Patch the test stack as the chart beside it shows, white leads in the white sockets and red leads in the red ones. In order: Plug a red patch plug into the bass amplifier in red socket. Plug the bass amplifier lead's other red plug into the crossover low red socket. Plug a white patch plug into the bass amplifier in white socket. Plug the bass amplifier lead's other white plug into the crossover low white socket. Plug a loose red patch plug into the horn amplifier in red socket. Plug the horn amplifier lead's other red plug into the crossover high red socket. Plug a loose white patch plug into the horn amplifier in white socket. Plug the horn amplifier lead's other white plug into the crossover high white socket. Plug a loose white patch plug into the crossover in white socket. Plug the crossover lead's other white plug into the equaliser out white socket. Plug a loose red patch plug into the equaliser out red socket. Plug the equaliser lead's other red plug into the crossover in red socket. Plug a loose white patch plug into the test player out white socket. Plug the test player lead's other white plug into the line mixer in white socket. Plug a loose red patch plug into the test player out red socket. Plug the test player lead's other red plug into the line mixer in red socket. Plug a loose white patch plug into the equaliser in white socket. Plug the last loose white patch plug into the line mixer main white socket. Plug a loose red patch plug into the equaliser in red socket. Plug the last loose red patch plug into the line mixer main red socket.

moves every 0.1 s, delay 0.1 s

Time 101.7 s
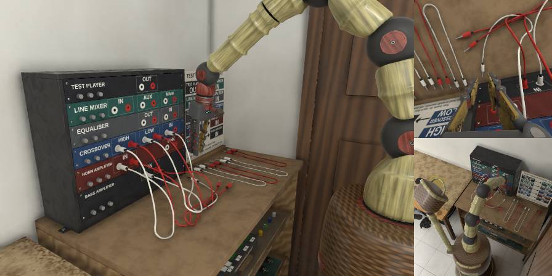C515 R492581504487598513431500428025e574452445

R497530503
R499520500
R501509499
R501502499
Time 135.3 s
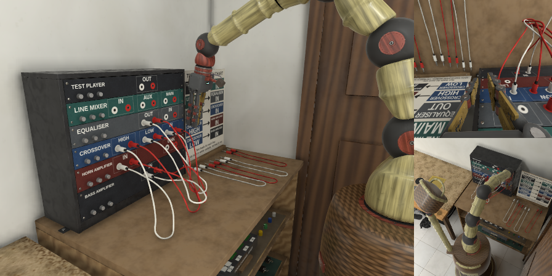C515 R491556516484598511447500415024e578449448

R506554532501501500500
R503555524
R500549516501501501500
R500541509
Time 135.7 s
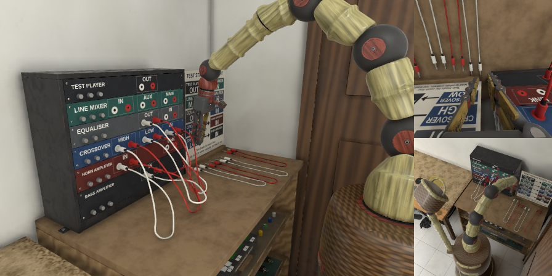C515 R494581532485598510446500416024e570462463

R500528503
R500518500
R500508498
hold
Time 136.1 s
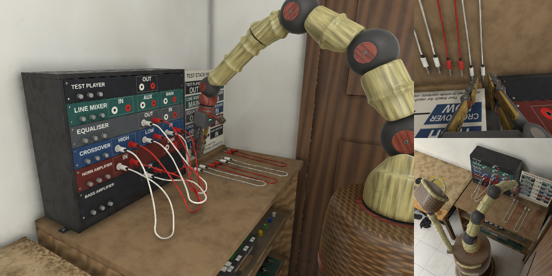C515 R493592533484598510446500416024e568466465

hold
hold
R501498499
R502503499
R504511497
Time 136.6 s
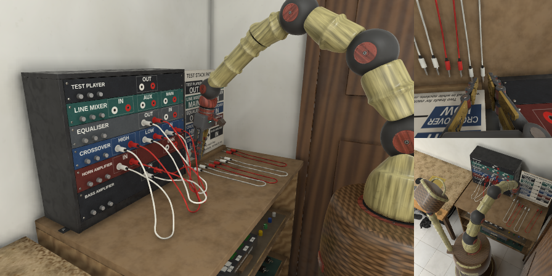C515 R493593533484598510446500416024e568466465

R506520496
R505524497
R504524498
R503521498
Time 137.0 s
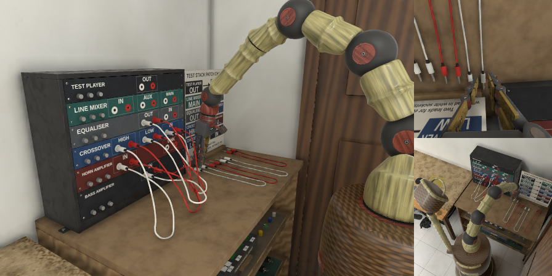C515 R495602533484598510446500416025e566469467

R502516498
R501509499
R501504499
hold
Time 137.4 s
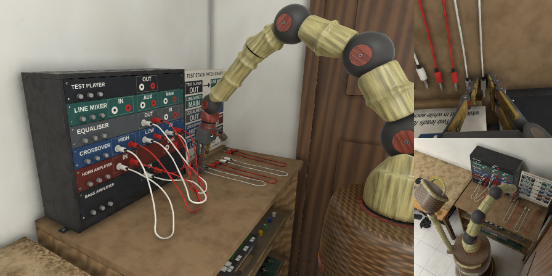C515 R495608532484598510446500416024e565472469

Re492501505
hold
hold
hold
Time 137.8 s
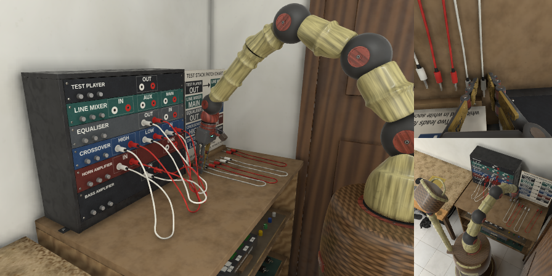C515 R495608532484598510446500416024e564472469

R501501499501500500475
hold
hold
hold
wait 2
